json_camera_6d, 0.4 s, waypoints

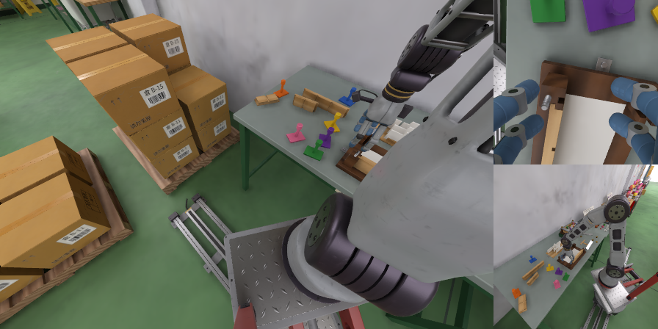R 377 -89 541, 1 57 82, 52 -71 48, 64, tips 18 -40 147, 18 40 147, -18 40 147, -18 -40 147. Base. Camera 520, 0 -56 -83
{"arm": {"position": [0.377, -0.089, 0.541], "rotation": [-0.856, -0.418, 0.305, 0.517, -0.707, 0.483], "gripper": 0.064, "thumb": [0.018, -0.040, 0.147], "index": [0.018, 0.040, 0.147], "middle": [-0.018, 0.040, 0.147], "ring": [-0.018, -0.040, 0.147]}, "base": [0.000, 0.000, 0.000]}

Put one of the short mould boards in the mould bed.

{"arm": {"position": [0.278, -0.197, 0.610], "rotation": [-0.968, -0.206, 0.147, 0.252, -0.806, 0.536], "gripper": 0.064, "thumb": [0.018, -0.040, 0.147], "index": [0.018, 0.040, 0.147], "middle": [-0.018, 0.040, 0.147], "ring": [-0.018, -0.040, 0.147]}, "base": [0.000, 0.000, 0.000]}
